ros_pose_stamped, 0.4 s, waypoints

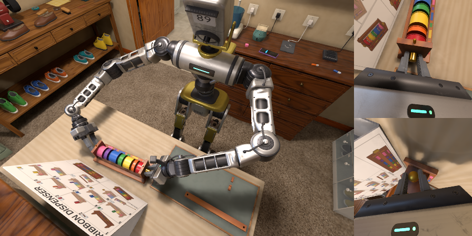R 549 -340 47, 36 74 -57, -80 -7 -60, 27. L 522 -43 52, 18 -69 -70, -98 -10 -16, 21. Base. Camera 688 178 799, -53 -27 -81, -47 89 1
right_pose: {position: {x: 0.5493, y: -0.3398, z: 0.0472}, orientation: {x: -0.729, y: 0.502, z: 0.070, w: 0.460}}
right_gripper: {position: 0.0267}
left_pose: {position: {x: 0.5223, y: -0.0426, z: 0.0524}, orientation: {x: 0.660, y: -0.642, z: 0.334, w: 0.201}}
left_gripper: {position: 0.0213}
base: {forward: 0.0000, left: 0.0000, turn_left: 0.000}

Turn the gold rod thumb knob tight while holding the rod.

right_pose: {position: {x: 0.5485, y: -0.3386, z: 0.0457}, orientation: {x: -0.723, y: 0.539, z: 0.126, w: 0.413}}
right_gripper: {position: 0.0183}
left_pose: {position: {x: 0.5211, y: -0.0422, z: 0.0504}, orientation: {x: 0.623, y: -0.664, z: 0.394, w: 0.125}}
left_gripper: {position: 0.0122}
